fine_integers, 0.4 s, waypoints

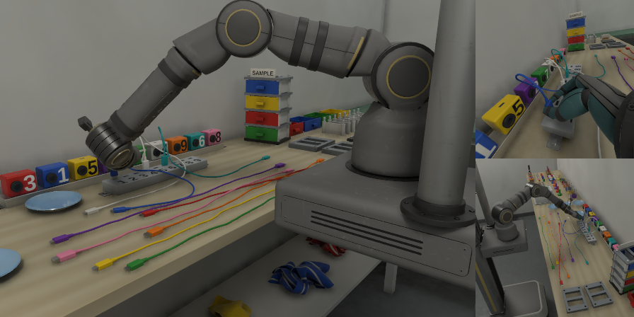R 622 177 54, 81 -3 -59, -3 -100 1, 5, tips 13 27 104, 13 52 105, 5 37 57. Base. Camera -182 704 326, 62 -74 -26, -77 -64 0
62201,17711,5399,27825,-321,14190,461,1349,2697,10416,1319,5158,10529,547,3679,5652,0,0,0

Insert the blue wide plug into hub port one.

62015,17810,5343,28807,-340,12150,0,1363,3208,10274,1386,4647,10384,541,3684,5584,-2,-3,-3
